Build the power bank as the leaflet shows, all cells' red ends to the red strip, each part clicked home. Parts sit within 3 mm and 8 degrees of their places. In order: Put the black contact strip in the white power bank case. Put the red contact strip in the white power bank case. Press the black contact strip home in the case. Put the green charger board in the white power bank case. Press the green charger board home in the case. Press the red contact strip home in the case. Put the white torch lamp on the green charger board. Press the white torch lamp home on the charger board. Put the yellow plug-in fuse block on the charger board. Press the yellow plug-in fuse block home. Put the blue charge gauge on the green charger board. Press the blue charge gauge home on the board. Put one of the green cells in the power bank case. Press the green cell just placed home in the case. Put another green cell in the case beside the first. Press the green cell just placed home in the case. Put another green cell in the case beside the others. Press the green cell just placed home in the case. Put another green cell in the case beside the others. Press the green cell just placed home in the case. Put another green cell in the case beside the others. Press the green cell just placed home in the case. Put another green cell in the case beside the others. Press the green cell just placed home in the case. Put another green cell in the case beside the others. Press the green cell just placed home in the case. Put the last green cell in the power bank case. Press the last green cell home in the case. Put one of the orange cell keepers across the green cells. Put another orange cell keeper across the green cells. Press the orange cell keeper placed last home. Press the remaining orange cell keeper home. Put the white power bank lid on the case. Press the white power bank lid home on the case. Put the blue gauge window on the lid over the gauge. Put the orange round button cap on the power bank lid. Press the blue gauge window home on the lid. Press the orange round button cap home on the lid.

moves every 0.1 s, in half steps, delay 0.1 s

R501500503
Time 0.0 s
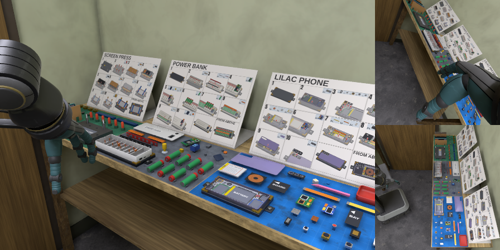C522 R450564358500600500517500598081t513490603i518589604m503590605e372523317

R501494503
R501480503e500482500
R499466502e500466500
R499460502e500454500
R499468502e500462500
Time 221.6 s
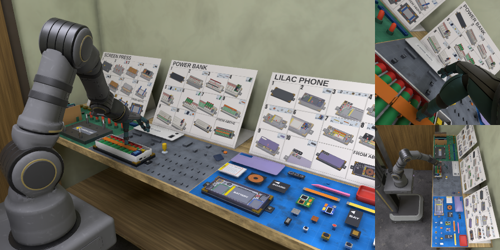C522 R451609497511598514560483578081t513490603i518589604m503589605e437517408

R501524498
R500524500
R501532498
R501538498
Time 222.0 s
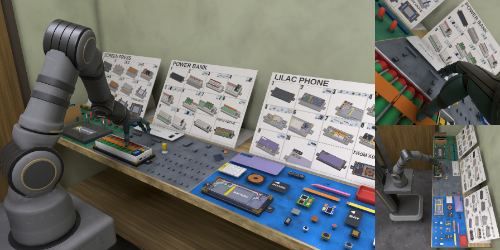C522 R451611497510599513560484578081t512489603i518589604m503589605e438518409

hold
hold
R501536494
Rt502503501
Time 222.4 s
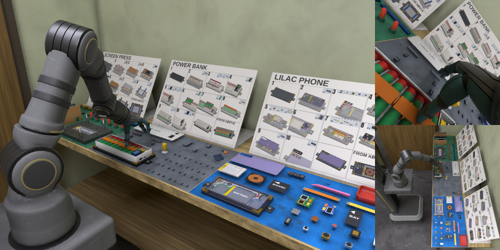C522 R451611498508599513559485579081t511487602i518589604m503589605e439519410

Rt503504502
Rt503505502
R500526489t504506502
R500510489t504506503
R500494489t504507503
R501478494t504506502
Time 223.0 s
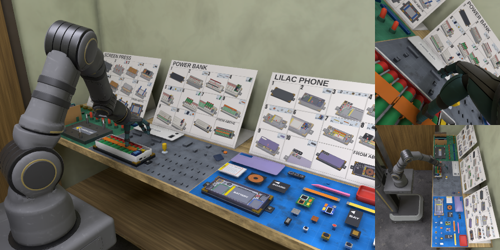C522 R451611497508599512559486579081t512488603i518589604m503589605e439518409

R501472498t503503501
R502476501t502500500
Rt499497499
Rt498496499
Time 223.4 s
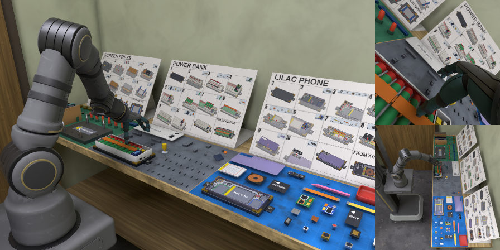C522 R451608496510599513560484578081t515494605i518589604m503589605e436517407

hold
hold
R512498527497500503500e523516516
R523496558494500504500t499500500e542532535
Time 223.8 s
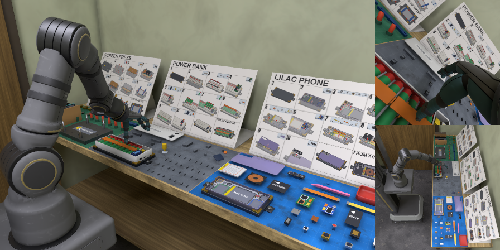C522 R451608497511598514560483578081t513490603i518589604m503589605e436517407

R535496591491500507500
R543496609490500509500
R547498620489500511500
R548502622489500511500
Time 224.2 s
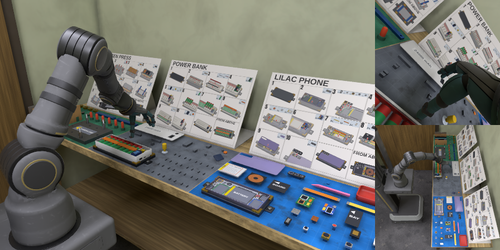C522 R456607509507599509561488579081t513490603i518589604m503589605e444524415

R545510615490500509500
R540520600491500507500
R530534572493500506500
R522542546
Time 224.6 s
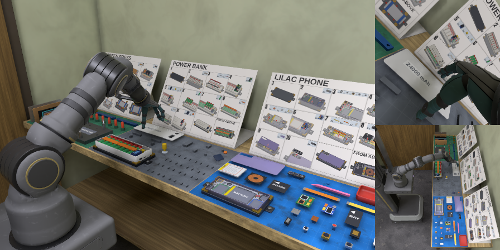C522 R463608528502600502561498579081t513490603i518589604m503589605e450540429

R511534524499500502500
R506518511500500500500
hold
hold
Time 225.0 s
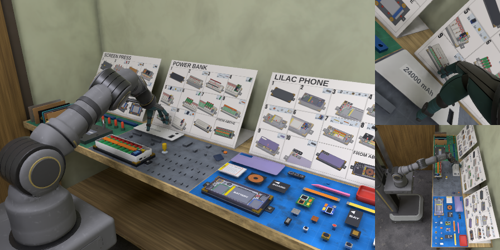C522 R465614535500600500561500579081t513490603i518589604m503589605e449550435

R501498498
hold
hold
R501508498
R501520498
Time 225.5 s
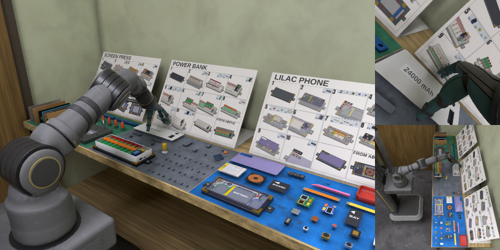C522 R465614535500600500561500579081t513490603i518589604m503589605e449550435

R501528498
R501530498e507516503
hold
R501510498
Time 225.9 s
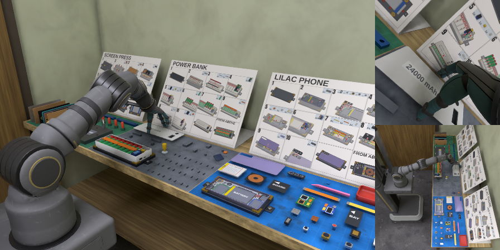C522 R465618534500600500561500579081t513490603i518589604m503589605e449551436

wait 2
R500500500
hold
Rt500505501i500495501m500495500
hold
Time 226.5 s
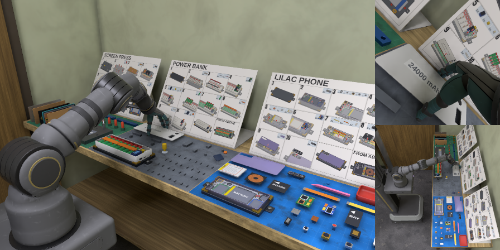C522 R465619534500600500561500579081t513490603i518589604m503589605e450552436

Rt500505501i500494501m500496500
Rt500506500i500494500m500495500
Ri500495500
Rt499500500i500501500m500495500
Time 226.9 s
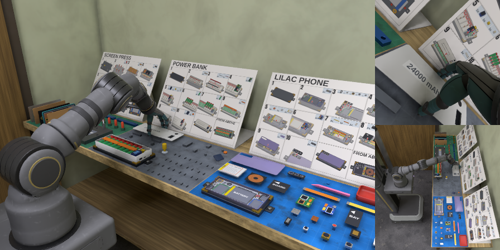C522 R465619534500600500561500579075t513495604i517583605m503584605e450552436

Rt500505501i500498501m501500500
Rt500510502i500494501m500499500
Rt501515502i500491501m500498500
Rt500513502m500496500
R501494498
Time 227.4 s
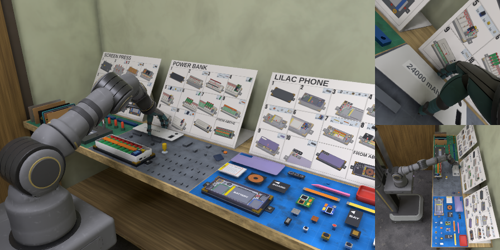C522 R465619534500600500561500579073t513497605i518582605m504583605e450552436

R501488498
R501476498t501512501
R503464499
R503464499
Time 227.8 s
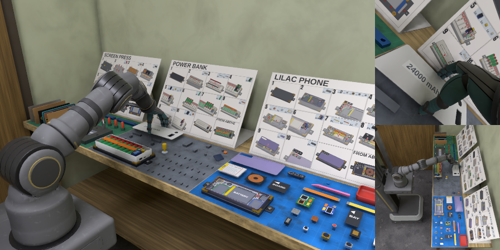C522 R465617534500600500561500579073t513497605i518582605m504583605e450551436

R503474499
R500488500
hold
hold
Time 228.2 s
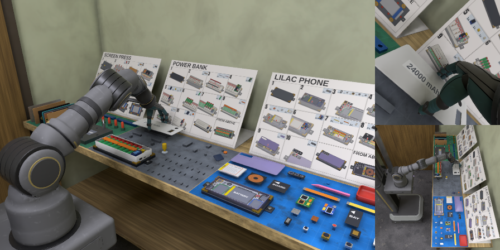C522 R465613534500600500561500579073t513497605i518582605m504583605e450550435

hold
R488474477
R473454452
R449452415
R430472388
